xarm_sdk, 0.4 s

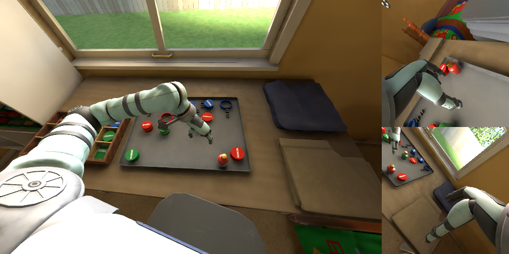R 298 -364 342, -1 0 -100, 92 38 -1, 81, tips 13 -10 103, 18 89 104, 3 90 105. L 382 89 112, 0 1 -100, 6 100 1, 44, tips 13 0 105, 13 -78 105, 5 -36 62. Camera 157 25 549, 51 22 -83, 32 -95 -6
right.set_servo_cartesian([298.2, -363.9, 341.7, -179.5, 0.0, 112.6])
right.set_gripper_position(850)
right.move_thumb(12.6, -10.4, 103.3)
right.move_index(17.8, 89.0, 104.3)
right.move_middle(3.4, 89.6, 105.3)
left.set_servo_cartesian([382.4, 88.6, 111.7, 179.7, -0.1, 176.3])
left.set_gripper_position(469)
left.move_thumb(12.8, -0.3, 104.6)
left.move_index(12.5, -78.3, 105.4)
left.move_middle(5.1, -36.4, 62.4)

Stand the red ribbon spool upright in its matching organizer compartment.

right.set_servo_cartesian([298.2, -364.4, 341.5, -179.6, -0.1, 112.7])
left.set_servo_cartesian([398.2, -13.5, 107.7, 180.1, 0.0, 163.0])
left.set_gripper_position(470)
left.move_index(12.6, -78.5, 105.4)
left.move_middle(5.1, -36.3, 61.6)
